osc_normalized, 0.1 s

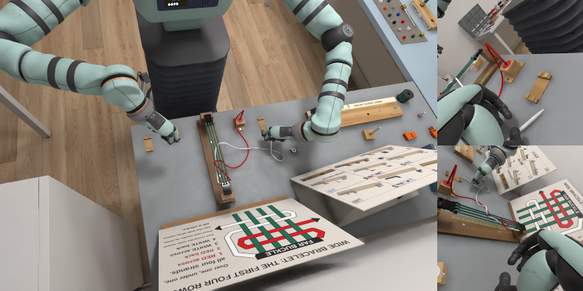R 480 -144 930, 0 0 -100, 71 70 0, 6, tips 14 26 91, 15 53 92, 6 36 62. L 506 209 818, -7 2 -100, 35 93 0, 7, tips 14 -25 90, 15 -54 92, 5 -37 62. Base. Camera 790 -153 1596, -35 21 -91, 25 96 12

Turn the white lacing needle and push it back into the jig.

[0.000, 0.000, 0.000, 0.000, 0.000, 0.000, 0.86, 0.000, 0.000, 0.000, 0.000, 0.000, 0.000, 0.000, 0.000, 0.000, -0.003, 0.007, -0.032, 0.000, 0.000, 0.000, 0.83, 0.000, 0.000, 0.000, 0.000, 0.000, 0.000, 0.000, 0.000, 0.000, 0.000, 0.000, 0.000]
